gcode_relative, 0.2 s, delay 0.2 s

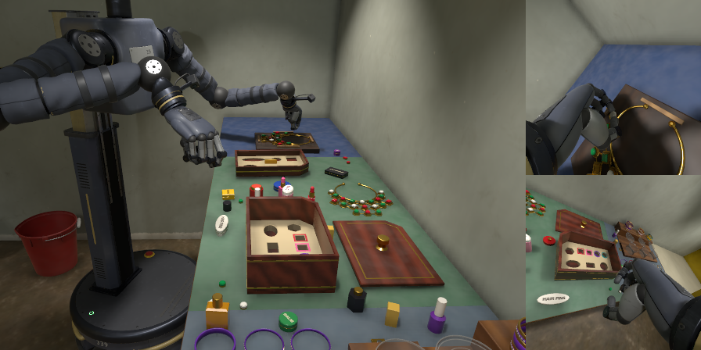R 478 -364 983, 5 -2 -100, 96 -26 5, 16, tips 17 25 106, 17 68 108, 6 44 74, -10 40 66, -21 39 60. L 506 514 833, 0 5 -100, -9 -99 -5, 3, tips 18 -34 106, 19 -58 108, 6 -45 63, -10 -43 56, -22 -42 51. Base. Camera 807 -1054 1290, -25 89 -39, 96 28 2

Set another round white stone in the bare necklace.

T1 G91 G1 X0.0 Y0.0 Z0.0 A0.0 B0.0 C0.0 S15.7
T2 G91 G1 X-2.9 Y3.3 Z-9.8 A0.0 B0.0 C0.0 S0.0
